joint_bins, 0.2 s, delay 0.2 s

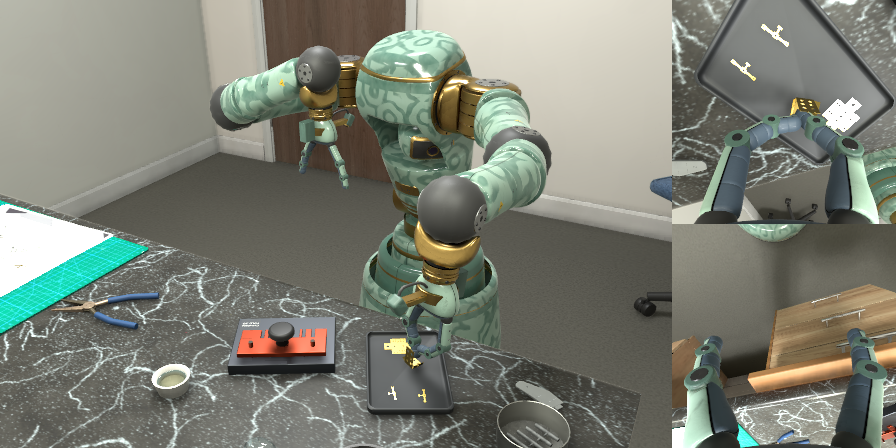R joints 102 11 -66 106 95 -113 6, 356 38 79, 0 0 -100, 0 100 0, 83, tips 0 -50 96, 0 49 97. L joints 106 45 -79 37 84 -91 72, 557 398 24, 14 -5 -99, -18 -98 2, 0, tips 0 13 97, 0 6 88. Torso joints 149. Camera 999 718 457, -63 -64 -45, -70 71 -3

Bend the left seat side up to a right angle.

128 128 128 128 128 128 128 255 128 128 128 128 128 128 128 128 128 128 128 128 128 0 128 128 128 128 128 128 128
